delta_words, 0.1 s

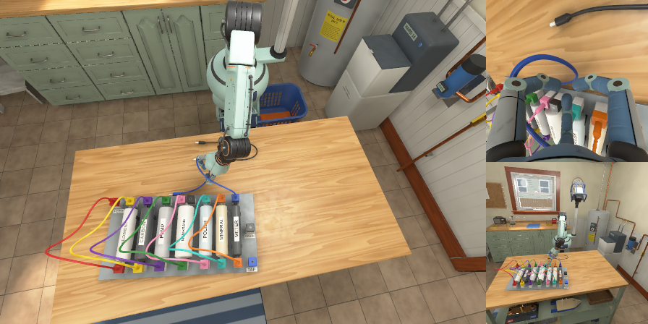R -105 845 369, -43 90 6, 75 40 -53, 20, tips 0 -18 132, 15 9 133, -16 9 133. Base. Camera 937, 4 90 44, 100 -4 0

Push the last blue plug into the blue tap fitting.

R left 7 down 3 away 2 tipnear 3 cw 7 tipright 2t500500500i500500500m500500500 B500500500
